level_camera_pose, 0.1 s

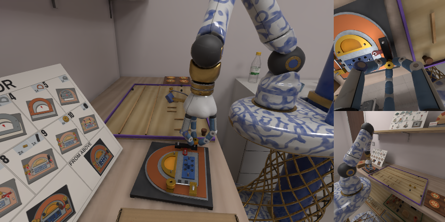R 88 295 433, -3 100 1, 82 2 57, 17, tips 0 -16 146, 14 8 146, -15 8 146. Base. Camera 348, 0 42 91, 100 -1 0
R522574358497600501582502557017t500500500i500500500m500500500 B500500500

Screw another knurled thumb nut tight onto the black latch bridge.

R522575358497600501582502557002t500507497i494495497m505496497
